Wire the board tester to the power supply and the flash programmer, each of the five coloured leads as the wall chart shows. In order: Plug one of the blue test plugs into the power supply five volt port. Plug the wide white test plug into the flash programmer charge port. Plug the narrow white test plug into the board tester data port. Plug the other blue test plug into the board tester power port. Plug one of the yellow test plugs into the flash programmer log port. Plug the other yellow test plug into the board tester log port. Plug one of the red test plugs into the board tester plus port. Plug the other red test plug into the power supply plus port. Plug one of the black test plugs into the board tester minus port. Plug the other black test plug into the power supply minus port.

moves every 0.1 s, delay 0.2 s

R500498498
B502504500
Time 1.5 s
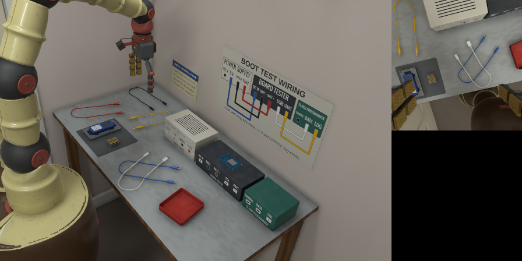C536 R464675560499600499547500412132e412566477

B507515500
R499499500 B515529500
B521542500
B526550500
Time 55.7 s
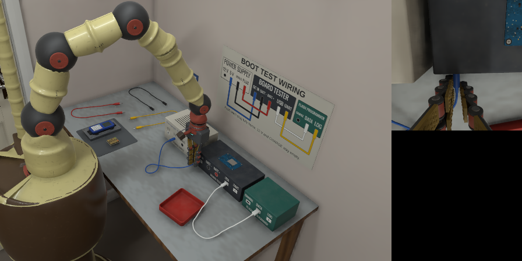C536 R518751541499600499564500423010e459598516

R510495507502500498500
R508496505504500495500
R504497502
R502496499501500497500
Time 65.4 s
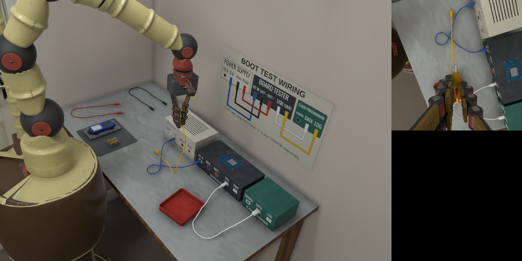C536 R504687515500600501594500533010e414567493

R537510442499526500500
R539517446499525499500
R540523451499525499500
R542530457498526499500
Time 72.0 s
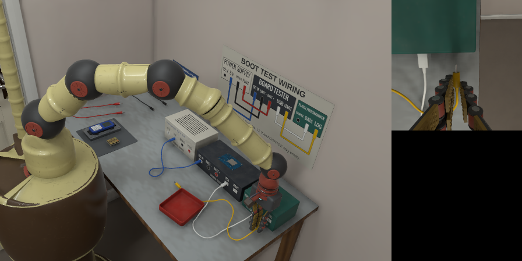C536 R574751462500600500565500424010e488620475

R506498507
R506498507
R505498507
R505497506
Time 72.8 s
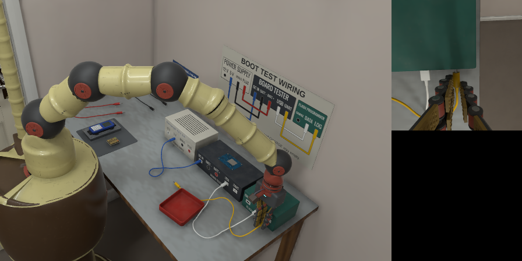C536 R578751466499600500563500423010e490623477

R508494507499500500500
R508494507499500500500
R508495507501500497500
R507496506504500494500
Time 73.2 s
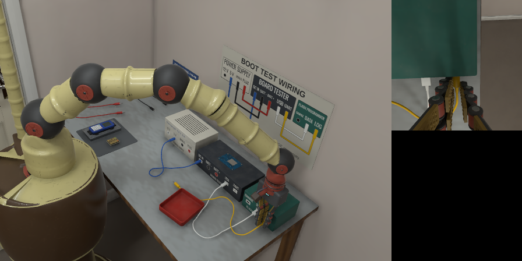C536 R579751468498600499563501422010e492626478

R503496502503500495500
R500495500500500498500
R499495499
R498496499
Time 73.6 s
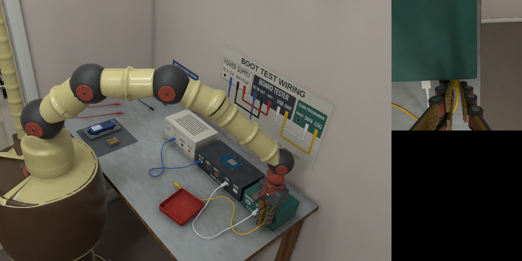C536 R580752468500600501563501423010e492625478

R497496498
hold
hold
R498496499500500500515
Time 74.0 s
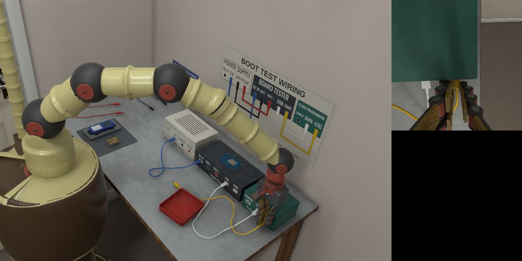C536 R580752468500600500564500423010e491624478

hold
hold
hold
hold
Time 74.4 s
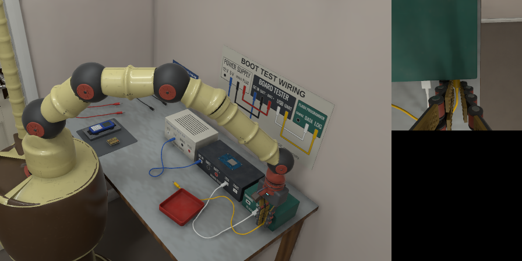C536 R580752468500600500564500423010e491624478

R498498500
hold
hold
R498493500
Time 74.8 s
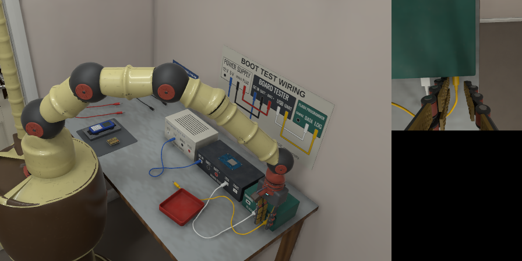C536 R580751467500600500563500423025e491624478

R496485499
R486476499
R470470500500498500500
R455471507500490500525
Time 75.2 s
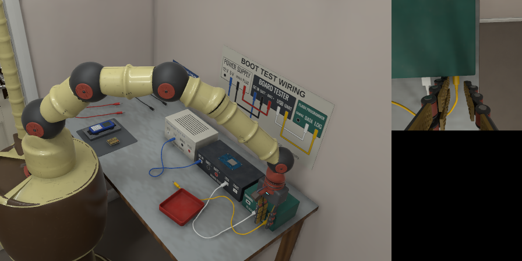C536 R579749467500600500563500423025e490623478

R445477519500478500500
R441488532500468501500
R441495539500462501500
R443499542499459501500
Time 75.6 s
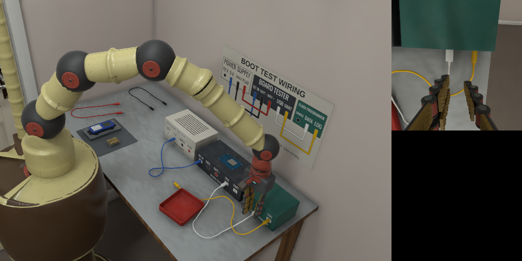C536 R564739471501600500574499432025e479606480

R443499542499458501500
R442499542500458502500
R442498541500458502500
R442499541500458501500
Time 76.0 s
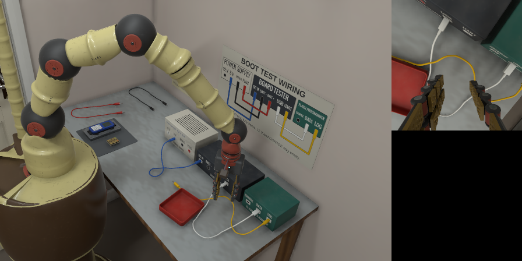C536 R542738487501600499598499480050e465595488

R443500542500459501500
R445506539500463501500
R451513535501470501500
R461518526501480501500
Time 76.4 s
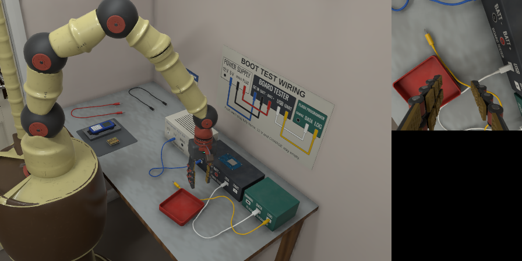C536 R519738504501600499593499537050e453587496

R475518517501490501500
R488513508
R495506503501499501500
hold
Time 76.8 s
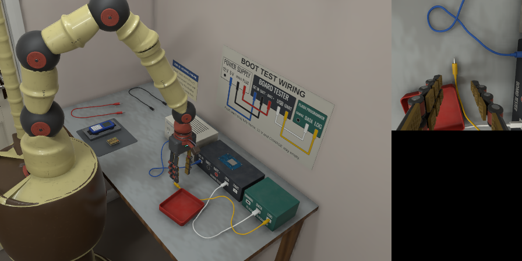C536 R504744515501600499577500563050e448587502

hold
hold
hold
hold
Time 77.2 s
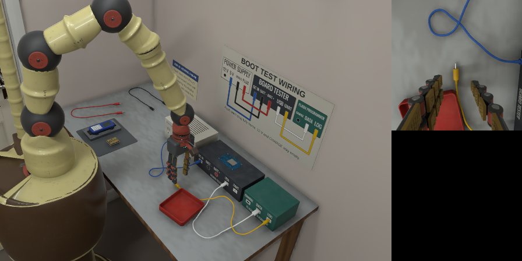C536 R503746516500600500577500564050e449587502

R500499499
hold
R500499499
hold
hold
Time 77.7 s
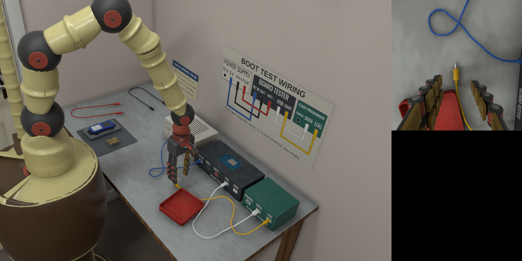C536 R503746516500600500577500564050e449587502

R499506500500500500475
R499514500
R498524500
R500528499
R501524498
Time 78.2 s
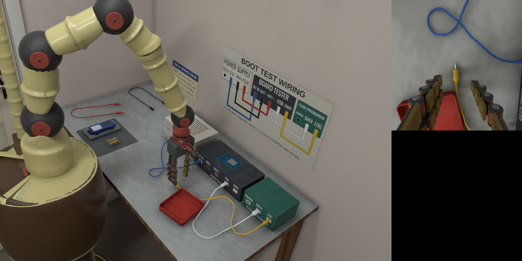C536 R503749516500600500577500564050e451589503

R501516496
R501506497
hold
hold
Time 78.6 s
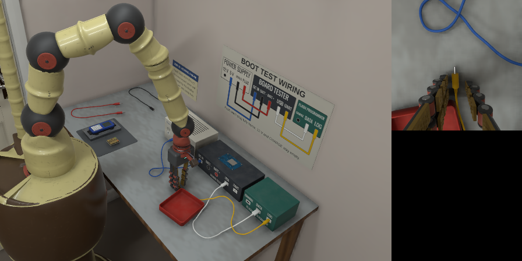C536 R503759515499600500577501564026e458596504

R499499500500500499475
hold
hold
hold
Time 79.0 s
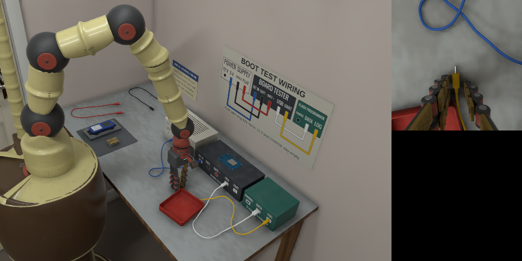C536 R503759515500600500577500564025e458596504

hold
hold
hold
hold
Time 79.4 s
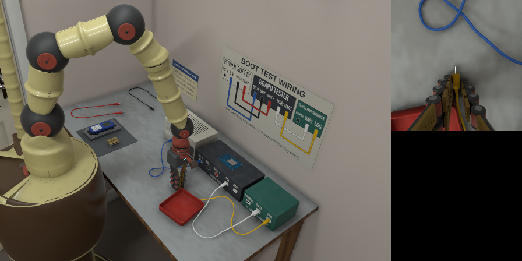C536 R503760515500600500577500564012e458596504

hold
hold
hold
hold
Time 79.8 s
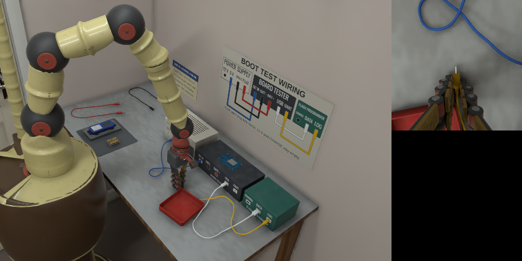C536 R503760515500600500577500564010e458596504

R499490499
R499480499500501500500
R498465499500503500500
R495454498500506501500
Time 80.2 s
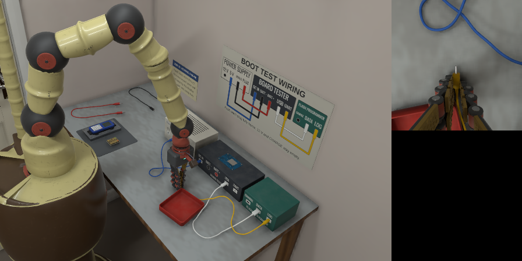C536 R503758515500600500577500564010e457595504

R495442498500513500500
R494436496500520501500
R495433491500526501500
R498436483500528501500
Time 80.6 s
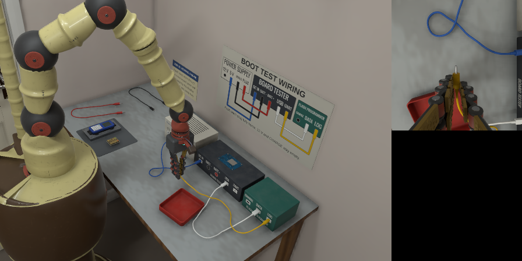C536 R502739515501600500584499554010e445585501

R502444469500530501500
R506453456500530501500
R512463446500530501500
R518475444499530501500
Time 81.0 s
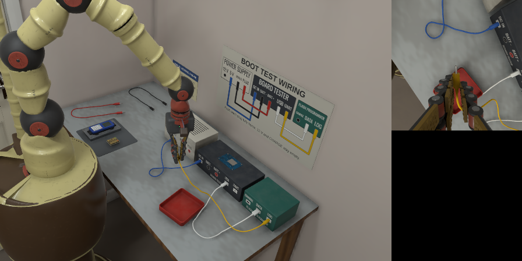C536 R502715506501600501598499518010e428573495

R530498456499530501500
R541521474499530501500
R546538494499530501500
R546545507499529499500
